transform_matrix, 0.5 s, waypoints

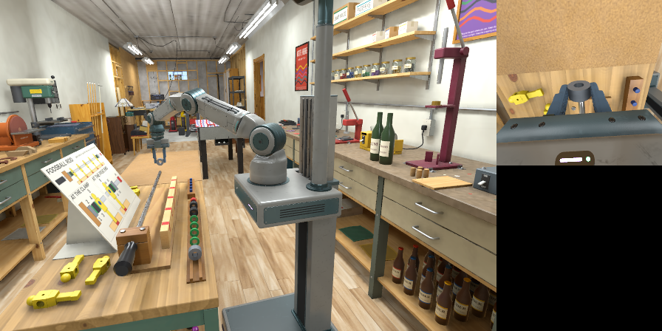R 480 -549 120, 1 1 -100, -100 7 0, 37. Base. Camera 408 988 457, -25 -93 -25, -96 27 -3
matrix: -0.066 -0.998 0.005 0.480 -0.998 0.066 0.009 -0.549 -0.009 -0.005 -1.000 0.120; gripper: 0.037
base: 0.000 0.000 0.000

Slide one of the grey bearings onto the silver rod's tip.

matrix: -0.062 -0.998 0.002 0.482 -0.998 0.062 -0.002 -0.533 0.002 -0.002 -1.000 0.072; gripper: 0.027
